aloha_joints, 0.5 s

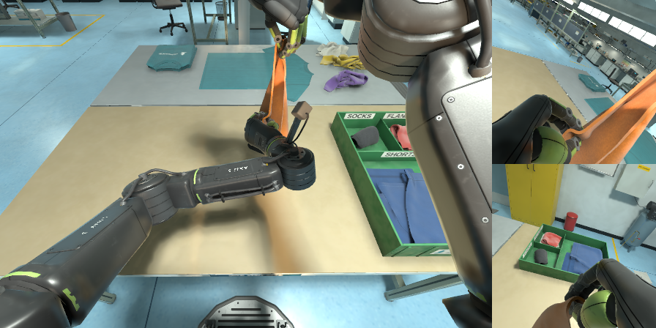R joints 122 -9 -115 38 93 -115 139, 591 -78 1261, 33 -6 -94, -18 -98 0, 0, tips 13 46 121, 21 56 125, 3 57 126, -12 50 122, -27 52 110. L joints 59 -2 -76 94 -19 -110 157, 556 -60 1084, 88 -31 -35, -34 -94 0, 0, tips 14 -47 121, 25 -55 124, 5 -57 124, -12 -52 122, -28 -54 109. Torso joints 475. Base. Head 0 50. Camera 102 0 1439, 64 0 -77, 0 -100 0
[1.027, -0.031, -1.331, 1.646, -0.339, -1.923, 2.738, 0.00, 0.014, -0.047, 0.121, 0.025, -0.055, 0.124, 0.005, -0.057, 0.124, -0.012, -0.052, 0.122, -0.028, -0.054, 0.109, 2.123, -0.165, -2.004, 0.672, 1.615, -2.012, 2.428, 0.00, 0.013, 0.046, 0.121, 0.021, 0.056, 0.125, 0.003, 0.057, 0.126, -0.012, 0.050, 0.122, -0.027, 0.052, 0.110, 0.475, 0.000, 0.000, 0.000, 0.001, 0.872]

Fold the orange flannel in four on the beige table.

[1.026, -0.031, -1.331, 1.646, -0.339, -1.923, 2.738, 0.00, 0.020, -0.072, 0.107, 0.020, -0.039, 0.117, 0.005, -0.048, 0.120, -0.012, -0.051, 0.122, -0.027, -0.054, 0.109, 2.124, -0.166, -2.004, 0.671, 1.615, -2.013, 2.428, 0.00, 0.020, 0.074, 0.106, 0.020, 0.035, 0.116, 0.005, 0.046, 0.121, -0.012, 0.050, 0.122, -0.027, 0.052, 0.110, 0.475, 0.000, 0.000, 0.000, 0.000, 0.872]
